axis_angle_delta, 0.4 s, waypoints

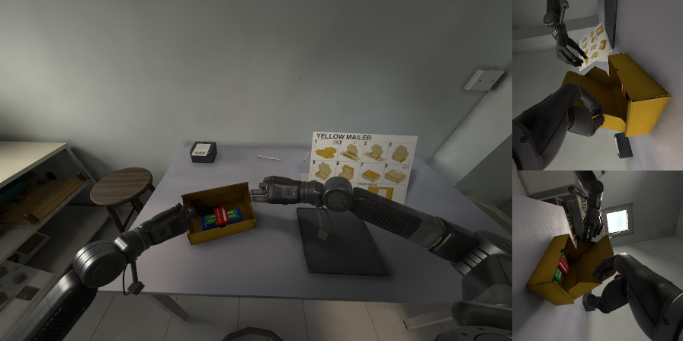R 465 -143 175, 69 28 -67, -2 93 36, 36, tips 15 22 124, 24 72 125, 6 72 125, -10 40 66, -22 39 60. L 488 103 132, 87 -19 -46, 10 97 -20, 0, tips 15 -39 122, 23 -49 125, 6 -54 123, -10 -43 56, -22 -42 51. Base. Head -15 36. Camera 118 -22 592, 74 -20 -65, -25 -97 2

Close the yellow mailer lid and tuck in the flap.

right position: -1.0 -0.8 2.4; rotation: 0.35 0.80 -0.49 17.5; gripper: 3.6; thumb: 0.0 0.0 0.0; index: 0.0 0.0 0.0; middle: 0.0 0.0 0.0; ring: 0.0 0.0 0.0; little: 0.0 0.0 0.0
left position: 0.0 0.0 -0.2; rotation: 0.58 0.80 -0.16 0.4; thumb: 0.5 -2.8 -1.4; index: -0.8 2.6 -1.5; middle: -0.1 0.5 -0.2; ring: 0.0 0.0 0.0; little: 0.1 0.1 0.1
base: 0.0 0.0 0.0
